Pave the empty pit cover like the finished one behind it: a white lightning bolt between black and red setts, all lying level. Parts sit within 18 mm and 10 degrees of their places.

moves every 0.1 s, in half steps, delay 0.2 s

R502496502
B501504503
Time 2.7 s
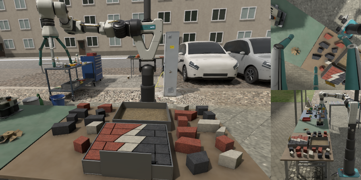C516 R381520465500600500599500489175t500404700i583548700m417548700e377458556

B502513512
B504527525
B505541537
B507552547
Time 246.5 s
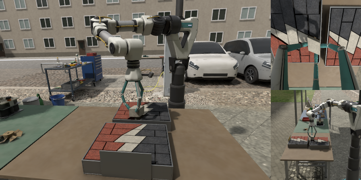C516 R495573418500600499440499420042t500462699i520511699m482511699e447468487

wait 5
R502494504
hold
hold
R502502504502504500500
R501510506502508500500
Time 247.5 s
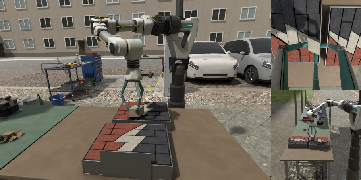C516 R495573418500600499440499420042t500462699i520511699m482511699e447468487

R501524506
R500532504
R502538504
R502538504t501516497m519492494
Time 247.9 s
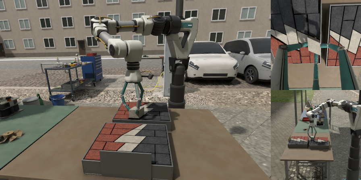C516 R495575418500600500438500422042t500462699i520511699m482511699e447469486

R505534506
R503524506
R503512506
R502504504
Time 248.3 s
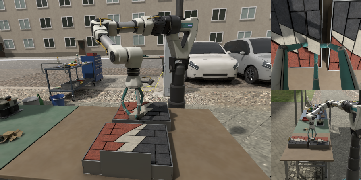C516 R495582419500600500438500422043t500462699i520511699m482511699e448471484

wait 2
R502498502t501512498i483488494m514494496
Rt500504499i494496498m505498498
Rt500499500i501500500m499500500
R502496504t500499500i501501500m499501500
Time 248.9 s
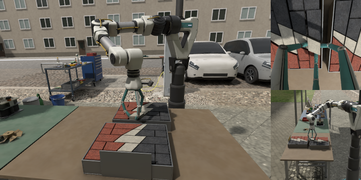C516 R495583419500600501438500422043t500462699i520512700m481512699e448472484

R502490502t500498500i502501500m499501500
R502482502t500498500i502501500m498501500
R502470502t500494500i508504500m493504500
R502458504t500491500i515509500m484509500
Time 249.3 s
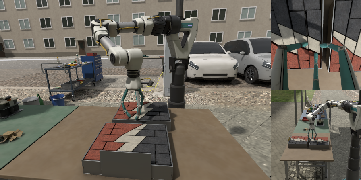C516 R495583419500600500438500422047t500459699i521512699m480513699e448471484

R500432504t500493501
R502406502t500498501
R502392502t500502500
R502394504t500504500
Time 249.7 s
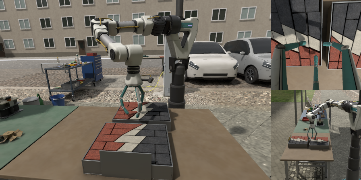C516 R495576419500600500438500422075t500451699i535521700m465521699e447468487

R502416504t500504500m499500500
R500444504t500504500
R502470502
R502486502
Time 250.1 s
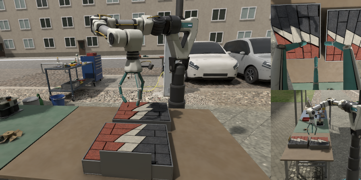C516 R495560419500600500438500422074t500455699i537521699m463521699e446464490

hold
hold
hold
hold
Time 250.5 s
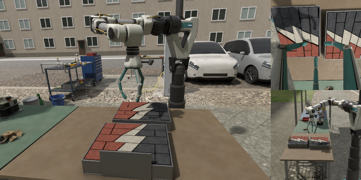C516 R495558419500600500438500422073t500457699i537521699m463521699e446464490

R500498502
hold
hold
hold
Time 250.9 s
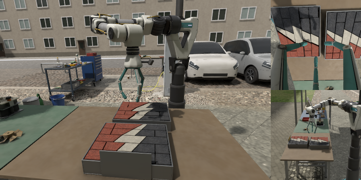C516 R495558419500600500438500422073t500457699i537521699m463521699e446464490

hold
hold
hold
hold
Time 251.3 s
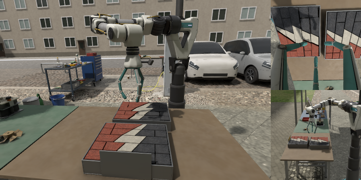C516 R495558419500600500438500422073t500457699i537521699m463521699e446464490

done
